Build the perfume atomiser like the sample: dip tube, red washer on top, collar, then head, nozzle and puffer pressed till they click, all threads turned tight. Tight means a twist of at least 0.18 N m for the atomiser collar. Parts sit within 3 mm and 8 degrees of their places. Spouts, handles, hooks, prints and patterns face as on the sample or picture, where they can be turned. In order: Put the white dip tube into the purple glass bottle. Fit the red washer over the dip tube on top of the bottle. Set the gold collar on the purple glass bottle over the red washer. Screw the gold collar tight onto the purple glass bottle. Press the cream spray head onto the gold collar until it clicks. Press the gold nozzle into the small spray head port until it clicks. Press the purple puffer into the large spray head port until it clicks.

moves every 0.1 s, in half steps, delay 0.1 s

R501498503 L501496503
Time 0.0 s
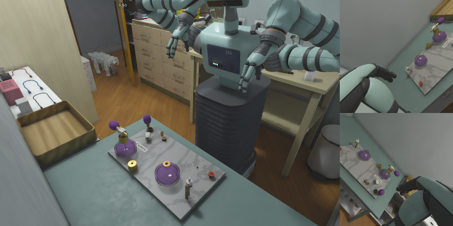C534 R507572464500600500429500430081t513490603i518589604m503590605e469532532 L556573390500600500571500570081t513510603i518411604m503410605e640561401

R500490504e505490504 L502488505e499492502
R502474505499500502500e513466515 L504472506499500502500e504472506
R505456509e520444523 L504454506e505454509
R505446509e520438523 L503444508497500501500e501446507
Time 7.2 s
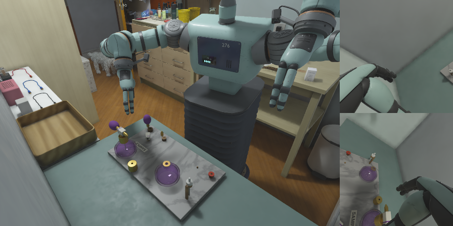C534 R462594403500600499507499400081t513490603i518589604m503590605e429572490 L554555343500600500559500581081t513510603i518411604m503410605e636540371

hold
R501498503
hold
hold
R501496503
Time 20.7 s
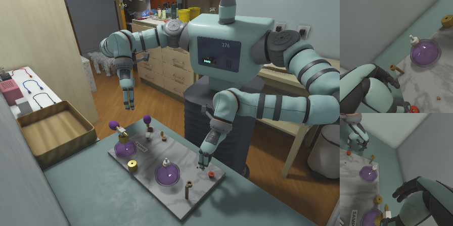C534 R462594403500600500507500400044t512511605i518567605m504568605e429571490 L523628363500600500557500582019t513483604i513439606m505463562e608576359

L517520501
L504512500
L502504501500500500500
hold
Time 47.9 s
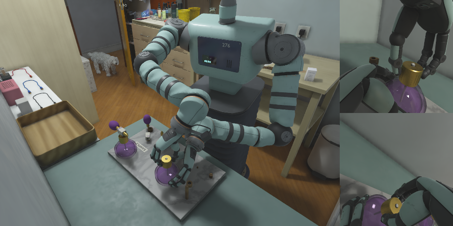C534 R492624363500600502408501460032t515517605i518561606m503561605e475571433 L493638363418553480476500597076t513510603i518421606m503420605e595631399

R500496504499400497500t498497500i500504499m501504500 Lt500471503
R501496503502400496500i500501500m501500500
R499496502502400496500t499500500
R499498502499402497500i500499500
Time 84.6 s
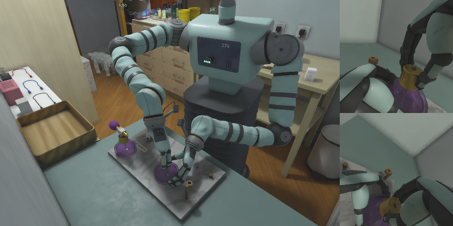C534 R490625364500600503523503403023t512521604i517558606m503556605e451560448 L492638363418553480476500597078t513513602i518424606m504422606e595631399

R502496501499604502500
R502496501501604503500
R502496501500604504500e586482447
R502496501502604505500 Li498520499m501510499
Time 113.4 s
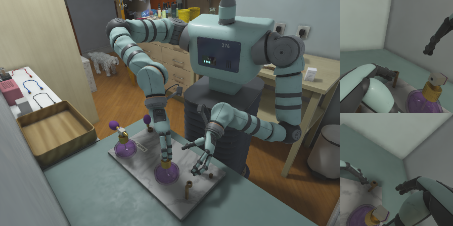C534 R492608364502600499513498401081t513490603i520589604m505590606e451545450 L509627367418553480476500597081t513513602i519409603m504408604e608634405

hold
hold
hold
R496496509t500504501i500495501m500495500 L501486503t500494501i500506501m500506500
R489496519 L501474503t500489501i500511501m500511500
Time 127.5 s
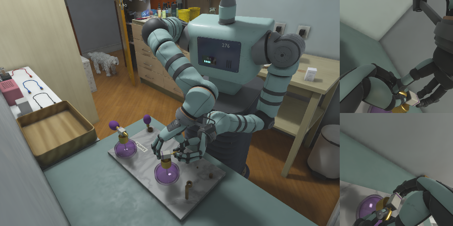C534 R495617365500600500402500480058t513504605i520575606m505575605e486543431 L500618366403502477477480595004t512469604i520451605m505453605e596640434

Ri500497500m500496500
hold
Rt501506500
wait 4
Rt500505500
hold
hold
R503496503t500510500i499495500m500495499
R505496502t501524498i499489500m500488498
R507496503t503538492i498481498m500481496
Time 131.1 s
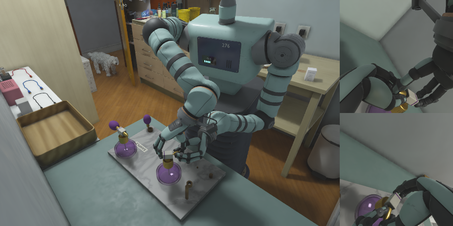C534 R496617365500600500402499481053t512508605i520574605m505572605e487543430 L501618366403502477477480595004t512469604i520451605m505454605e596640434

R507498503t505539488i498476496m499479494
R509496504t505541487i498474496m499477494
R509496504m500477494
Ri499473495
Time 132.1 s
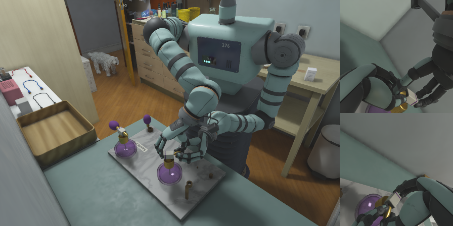C534 R497617365499600500402499481049t512511605i520574605m505572605e487543430 L501618366403502477477480595004t512468604i520451605m505454605e597640434

Rt503522496i499484499m500486497
Rt503515498i499487499m500489498
Rt503511499i499489500m500491499
Rt502509499i499490500m500492499
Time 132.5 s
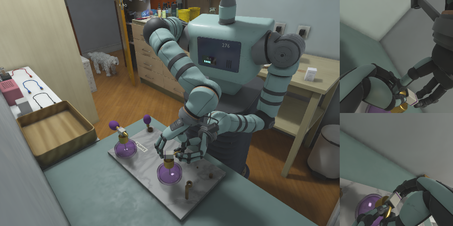C534 R497617365499600500402499481050t513511605i520575605m505572605e487543430 L501618366403502477477480595004t512468604i521451605m505454605e597640434

Rt502507499m501493499
Rt502506500i500491500
Rt501505500
Ri500492500m500493499
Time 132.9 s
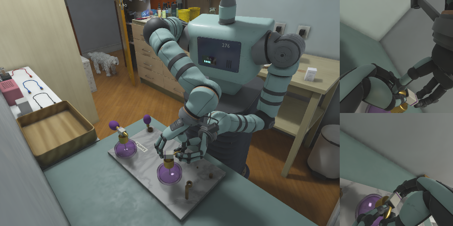C534 R497617365499600500402499481052t513509604i519575605m505573605e487543430 L501618366403502477477480595003t512468604i521451605m505454605e597640434

Rt501505500m500494499
hold
Rt501504500
hold
Ri500492500
R505496502t502509500i500488500m500491499
R509496504t502523496i499481499m500484497
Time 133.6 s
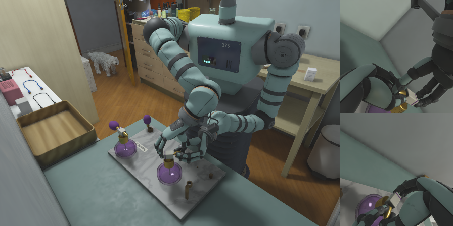C534 R497617365499600500402499481053t513509605i520576605m505573605e487543430 L501618366403502477477480595003t512468604i520451605m505454605e597640434

R512498503t504537489i498473496m500477494
R514498504t504539487i498471495m500475493
R513496506t505537488
R511496505
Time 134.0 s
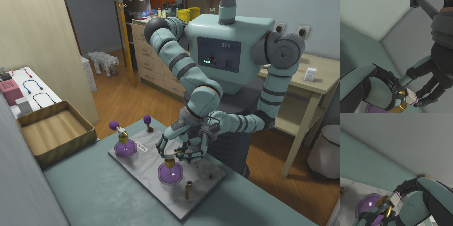C534 R498617366499600500402499481049t512512605i520576605m505573605e488543430 L501619366403502477477480595003t512468604i521451605m505454604e597640434

hold
Rm499474493
hold
Li498509498m501501500
Rt504535488i499474497m499477494
Rt503528493i499478498m499481496
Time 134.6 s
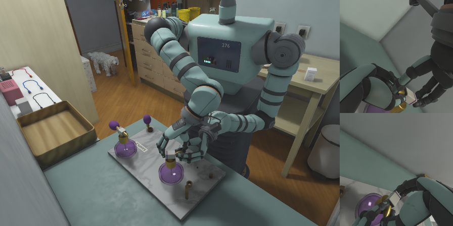C534 R499617366499600500402499481049t513512605i519575605m506573605e488542430 L501619366403502477477480595002t512467604i521450605m505455604e597640434

Rt502519496i500483499m500485497
Rt504509499i499484500m501509503
Rt504505499i499485500m501512503
Rt503503500i499486501
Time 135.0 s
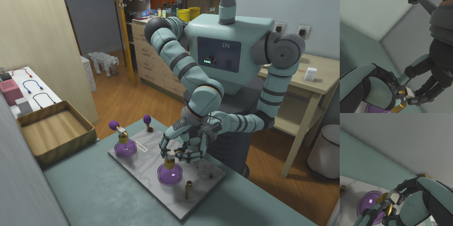C534 R499617366500600500402500481041t512516604i521579605m505561603e488542430 L501618366403502477477480595003t512468604i521450606m505455604e596640434

Rt502501500i498487501m500505501
Rt502501500
Rt502500500i498487500
Ri498488500m501502500
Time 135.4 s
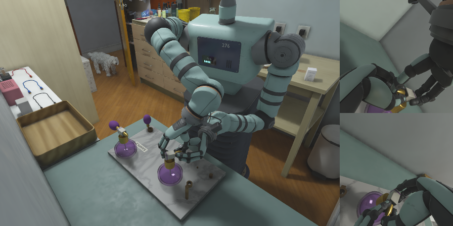C534 R499617366500600500402500481046t513514604i521579605m505566605e488543430 L501619366403502477477480595002t512468604i521450606m505455604e596640434

Rt501500500
Rm501503500
Lt502492498
hold
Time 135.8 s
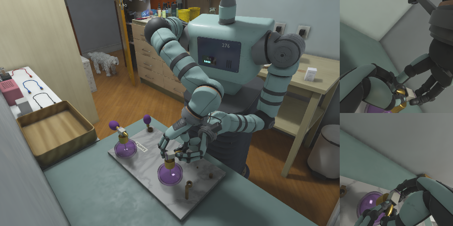C534 R499617366500600500402500481047t514513604i521579605m505567604e488543430 L501619366403502477477480595002t512468604i521450606m505455604e597640434

Rt500499500
Li497509496m500499500
Ri499489501
Rt499501500m500500501
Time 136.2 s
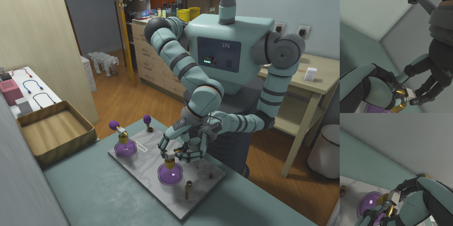C534 R499617366500600500402500481048t514513604i521579605m505567604e488543430 L501618366403502477477480595003t512468604i521451605m505455604e597640434

hold
hold
Rt500501500m501501500
hold
hold
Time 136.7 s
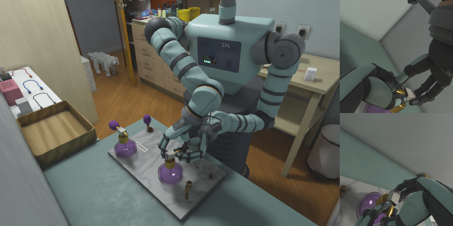C534 R499617366500600500402500481047t513513604i521579605m505567605e488543430 L501618366403502477477480595003t512468604i521451605m505455604e596640434

Rm500501500
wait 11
Lt503490496m500499501
hold
hold
hold
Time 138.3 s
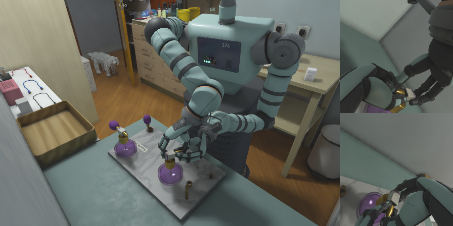C534 R499617366500600500402500481047t513513604i521579605m505567605e488543430 L501618366403502477477480595003t513468604i521451605m505455604e596640434

hold
hold
hold
hold
hold
hold
hold
hold
hold
hold
hold
hold
hold
hold
hold
hold
hold
Lt502491497
hold
hold
hold
hold
hold
hold
Rm501501500
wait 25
Rm500501500
hold
hold
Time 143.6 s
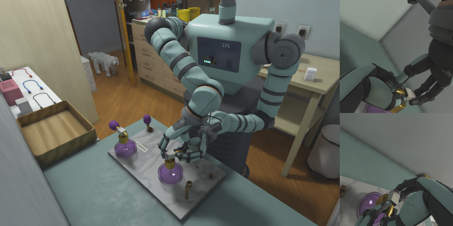C534 R499617366500600500402500481047t513513604i521579605m505567605e488543430 L501618366403502477477480595003t512468604i521451605m505455604e596640434

hold
hold
hold
hold
hold
hold
hold
hold
hold
hold
Ri498490500
hold
hold
hold
Ri499490501
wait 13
Lt501491497m501498502
hold
hold
L497496503500500500500t501492498i498508498m500498501
L499496502500498500500t501493498i498507498
L501496503500496500500t501494498i498506498
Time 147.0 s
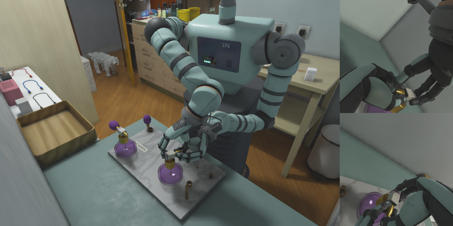C534 R499617366500600500402500481047t513513605i521579605m505567605e488543430 L501618366403502477477479595003t512468604i521451605m505455604e596640435

L501496503499494502500
L501496503499494502500t501495498e497500503
L503496503i499505498e501500494
Ri498492500 L503496503500496500500t501495499e501500494
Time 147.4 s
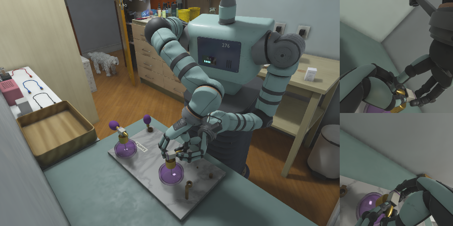C534 R499617366500600500402500480048t513512605i521577605m505567605e488543430 L501618367404501473474479594003t512469604i520451605m505455604e596640437

Rt500503500 L503496503499494502500e500500496
Ri499494500 L503496503499494502500e500500496
L503496503499496502500e502500496
L505496504499496502500e502500495
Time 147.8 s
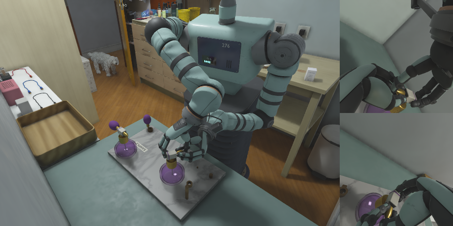C534 R499617366500600500402500480048t513510605i520575605m505567605e489543430 L502618367405500470470479593004t512469604i521450605m505455604e596640436

Ri499495500 L505496504500496500500e502500495
Ri499496500 Lt501496499e500500496
hold
hold
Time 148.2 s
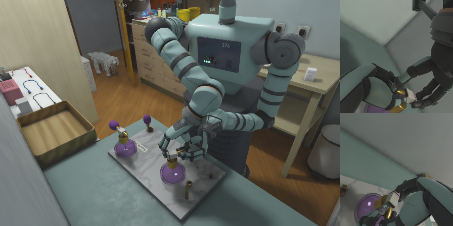C534 R500617366500600500402500480049t513509605i520574605m505567605e489542430 L503618367405500468468479593004t512469604i521450605m505454605e597640436

Ri500497500
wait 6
Rt501506499
hold
hold
Rt501506500
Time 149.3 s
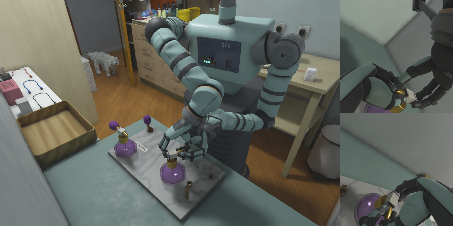C534 R499617366500600500402500480049t512509604i521574605m505567605e489543430 L503618367405500468468479593004t512469604i521450605m505454605e597640435

hold
hold
hold
hold
hold
hold
Rt502506500
hold
hold
Rt501506500
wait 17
Ri500497500 L503496503
L505496504
L505496504
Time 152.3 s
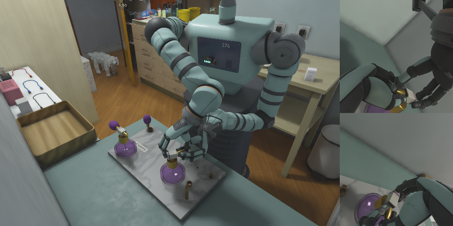C534 R499617366500600500402500480050t513508605i521574605m505567605e489542430 L503618367405500468468479593004t512469604i521450605m505454605e597640436

Rt500506500i499496500 L505496504
L505496504
L505496504
L505496504
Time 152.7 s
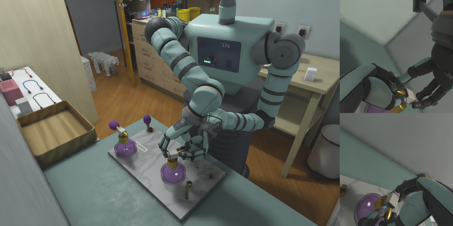C534 R500617366500600500402500480050t512507605i520573605m505568605e489542430 L503618367405500468468479593004t512469604i521450605m505454605e597640436

hold
hold
hold
Lt502495499
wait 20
R497498501t501505500
Rt500502500i500499500 Lt502492497i498508498m500502499
R497496503t501500500i500501500 Lt502490496i498509497m500503498
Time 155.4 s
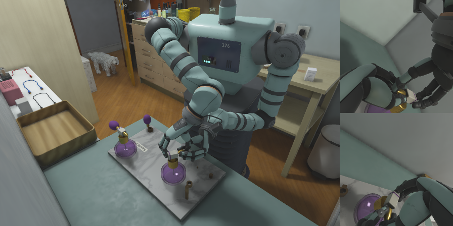C534 R500617366500600500402500480051t512507605i520572605m505568605e489543430 L504618367405500468468479593005t513469605i521450605m505453605e598640436

Rt500499500i500502500m500502500 Lt502490496i498510497m500504498
Rt500499500i500503500m500503500 L503498503
Rt500499500i500503500m500503500
Rt500497500i500505500m500506500 Lm500503499
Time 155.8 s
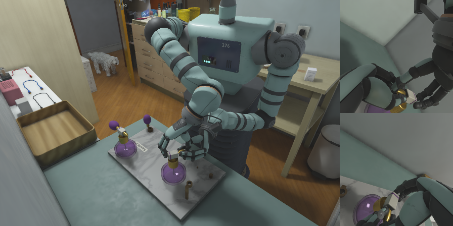C534 R499617366500600500402500480056t512503604i520574605m505569605e488542430 L504618367405500468468479593003t513468604i521451606m505454605e598640436

Rt500495500i500505500m500509500
Rt501495500 Lt502491498m500502500
Rt501500500i499500500m500503500 Lt502493498i497508497m500501500
Rt501500500i500502500m500503500
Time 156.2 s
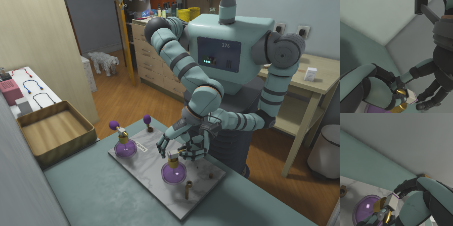C534 R499617366500600500402500480068t512498604i520579605m505577605e488543430 L504618367405500468468479593003t513468604i521451606m505454605e598640436

Li498508497
Rt500499500 Li499507497
hold
R501498503500498500500
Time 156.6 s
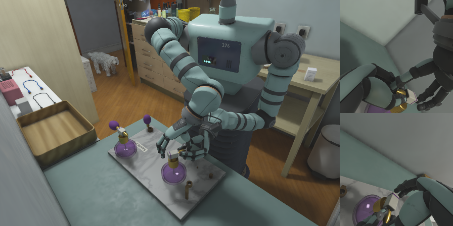C534 R499617366500600500402500480070t513498604i520581605m505580605e488543430 L504618367405500468468479593004t513469605i521451606m505454605e598640436

R502498501500494500500
R504496502500490500500
R504496502500490500500
R504498500500490500500
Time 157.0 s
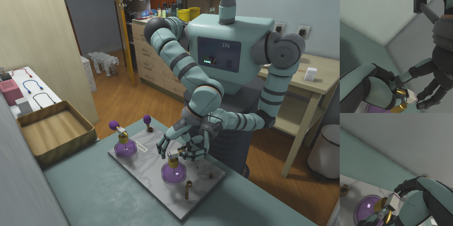C534 R499617366500600500403500476070t513498604i520581605m505580605e488542430 L504618367405500468468479593004t513469604i521451605m505454605e598640436

R504498500500490500500
hold
hold
Rt500502500i500498500m500498500 L502496501498504504500
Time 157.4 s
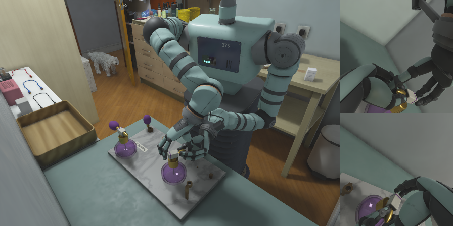C534 R500617365499600500405499470070t513498604i520581605m505580605e487542430 L504618367405500468468479593004t513469604i521451605m505454605e598640436

Rt500505500i500497500 L502498501498508508500
R499498502t500519501i499491501m500491500 L501498498498510508500
Rt500502500i500498500m500499500 L501498498497510507500
Rt500514500i500492501m500492500 L502498501498508504500
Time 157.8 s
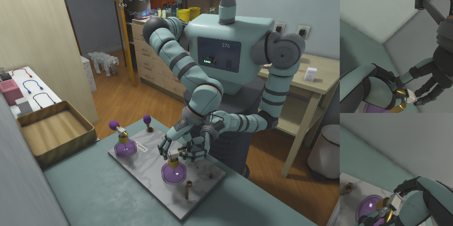C534 R500617365499600500405500470060t513504605i520577605m505577605e487543430 L504618367404496472474479594004t513469604i521451605m505454605e601641434

R498496504t500496499i500501499m500501500 Lt501491497i498509497
Rt500495499 Lt500493498i498508498
hold
Ri500501500
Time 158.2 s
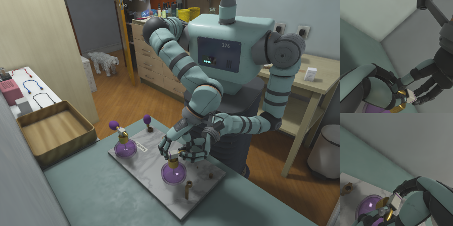C534 R500617365499600500405499470058t513504605i520575605m505575605e487543431 L504619367403494476478479595003t513469604i521451605m505454605e603640432

Rt499500500 L499496502500502500500
Rt500501500 L499496502500506500500
R502496501 L500496500498508499500
L500498500498506499500
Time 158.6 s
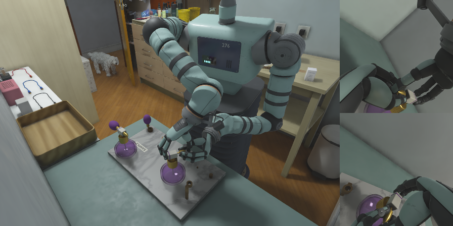C534 R500617365499600500405499470063t513501604i520576605m505576605e487542431 L504619367403494477479479595004t512469605i521451606m505454605e604640431

L499498502500504500500
Rm501499500
hold
hold
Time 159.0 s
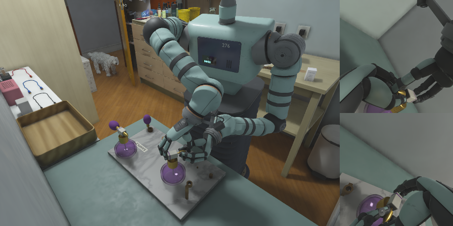C534 R500617365499600500405499470062t513502604i520577605m505577605e487543430 L504619367402494481482479596004t512469605i521451606m505454605e605640428

L501496503
Rt500505500i500499500 Lt502492497
Rt500507500m499500500
Rt500507500
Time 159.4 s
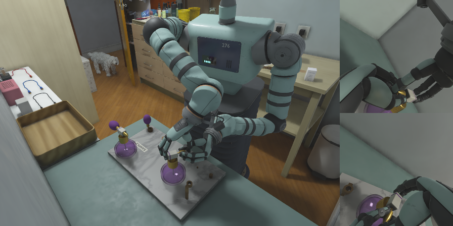C534 R500617365499600500405500470061t513503604i520577605m506577605e487543430 L504619367402494481483479596004t512469604i521451606m505454605e606640428

Rt500503500i500497500m500498500
Rt500507500i500495500m500495500
hold
Rt500508501i500495501m500495500
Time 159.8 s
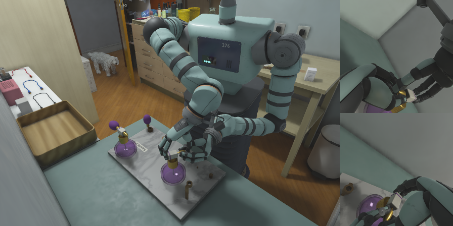C534 R500617365499600500405500470058t513505604i520576605m505576605e487543430 L504619367402494481483479596004t512469604i521451606m505454605e605640428

Rt500508501
Rt500509500
hold
hold
hold
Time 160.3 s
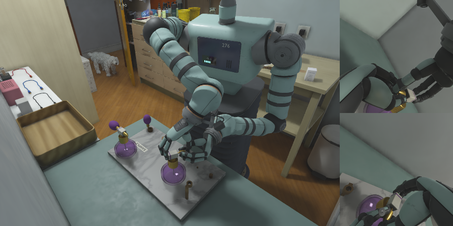C534 R500617365499600500405500470057t513506605i520575606m505575605e487543430 L504619367402494481483479596004t512469604i521451606m505454605e606640428

hold
Rt499508500
hold
hold
hold
hold
Ri499496500m501496500
hold
hold
hold
hold
hold
hold
hold
Lt502493498
hold
hold
hold
hold
hold
Rt500509500i500496500m499496500
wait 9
Rm501496500
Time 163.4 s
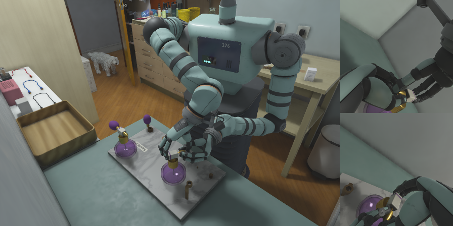C534 R500617365499600500405500470056t513506605i520574605m506575606e487543430 L504619367402494481483479596004t512469604i521451606m505454605e606640428

hold
hold
hold
hold
Rm500496499
hold
hold
hold
Ri499496500
hold
hold
hold
hold
Ri500496500
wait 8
Rt501508500
hold
hold
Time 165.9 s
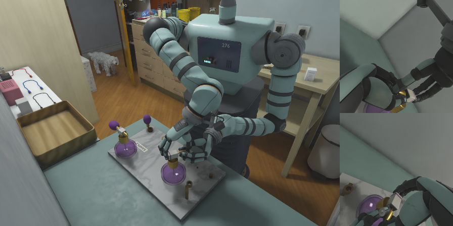C534 R500617365500600500405500470056t513506605i520574605m506575605e487543430 L504619367402494481483479596004t512469604i521451606m505454605e606640428

Rm499497500
Rt500509500
hold
Rm500496500
hold
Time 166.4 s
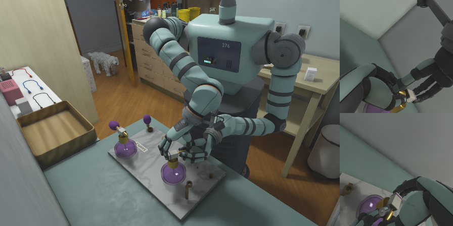C534 R500617365500600500405500470056t513506605i520574605m505575605e487543430 L504619367402494481483479596004t512469604i521451606m505454605e606640428

hold
Rt499508500
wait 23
Rm501496500
hold
hold
hold
hold
hold
R500498504
hold
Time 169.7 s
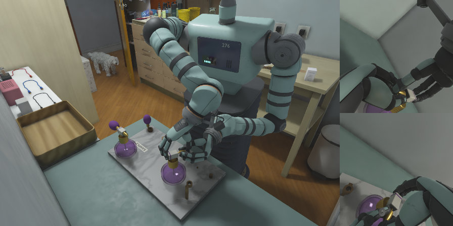C534 R500617365499600500405500470056t513505605i520574605m506575605e487543430 L504619367402494481483479596004t512469604i521451606m505454605e606640428

hold
L499496502
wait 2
Rm499496500 Lt502492498i498508497m500502499
Lt502491498
Lt502490497
hold
Lt502489497i497508497
hold
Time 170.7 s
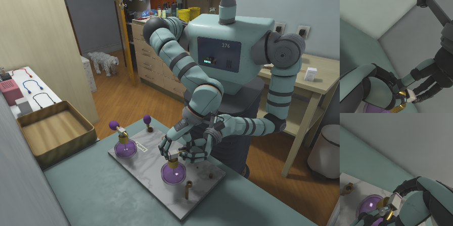C534 R500617365499600500405500470056t513506605i520574605m506575606e487543430 L504619367402494481483479596003t512469605i521452606m505455605e605640428

hold
hold
R498498505
hold
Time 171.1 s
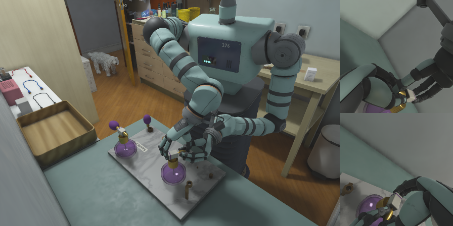C534 R500617365499600500405500470056t513506605i520574605m506575606e487543430 L504619367402494481483479596004t512469605i520451606m505455605e605640428

hold
hold
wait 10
R501496503
hold
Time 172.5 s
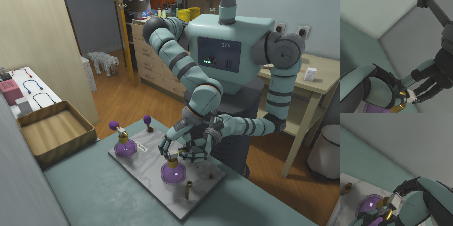C534 R500617365499600500405499470056t513506605i520574605m506575606e487542431 L504619367402494481483479596004t512469605i520451606m505455605e605640428

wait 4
Rm501497499
hold
hold
Lt501493498i499507498m501500500
hold
Li499507497
